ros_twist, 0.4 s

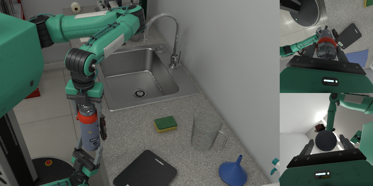R 473 -1 1061, 10 40 91, -97 26 -1, 91. L 474 1 1223, 1 1 -100, 94 33 1, 68. Camera 912 -531 1911, -32 68 -66, 89 45 4

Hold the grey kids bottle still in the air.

right_twist: {linear: {x: 0.001, y: -0.001, z: 0.000}, angular: {x: 0.00, y: 0.00, z: 0.00}}
right_gripper: {position: 0.057}
left_twist: {linear: {x: 0.000, y: 0.000, z: 0.000}, angular: {x: 0.00, y: 0.00, z: 0.00}}
left_gripper: {position: 0.058}
